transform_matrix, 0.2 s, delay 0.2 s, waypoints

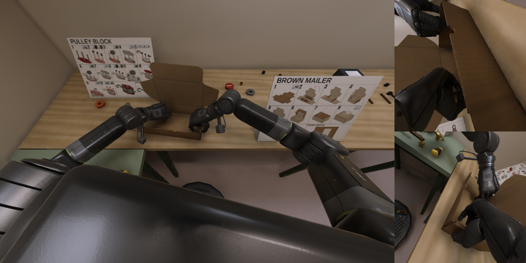R 371 89 55, -1 0 -100, -8 100 0, 20, tips 16 22 124, 16 69 125, 7 44 70, -10 40 61, -21 40 55. L 435 292 41, 61 29 -74, -42 91 1, 0, tips 18 -37 106, 19 -50 108, 6 -45 63, -10 -43 56, -21 -42 51. Base. Head 14 59. Camera 56 17 595, 49 12 -86, 24 -97 0
right matrix: -0.997 -0.079 -0.006 0.371 -0.079 0.997 0.003 0.089 0.005 0.003 -1.000 0.055; gripper: 0.020; thumb: 0.016 0.022 0.124; index: 0.016 0.069 0.125; middle: 0.007 0.044 0.070; ring: -0.010 0.040 0.061; little: -0.021 0.040 0.055
left matrix: -0.671 -0.422 0.610 0.435 -0.302 0.907 0.295 0.292 -0.677 0.014 -0.736 0.041; gripper: 0.000; thumb: 0.018 -0.037 0.106; index: 0.019 -0.050 0.108; middle: 0.006 -0.045 0.063; ring: -0.010 -0.043 0.056; little: -0.021 -0.042 0.051
base: 0.000 0.000 0.000
head: 0.238 1.038

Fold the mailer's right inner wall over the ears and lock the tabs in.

right matrix: -0.997 -0.079 -0.007 0.370 -0.079 0.997 0.003 0.089 0.007 0.003 -1.000 0.055; gripper: 0.018; thumb: 0.015 0.022 0.124; index: 0.016 0.068 0.125; middle: 0.007 0.043 0.074; ring: -0.010 0.040 0.064; little: -0.021 0.039 0.058
left matrix: -0.684 -0.418 0.599 0.435 -0.298 0.908 0.294 0.293 -0.666 0.023 -0.745 0.035; thumb: 0.022 -0.060 0.089; index: 0.024 -0.029 0.090; ring: -0.010 -0.042 0.056
head: 0.247 1.020
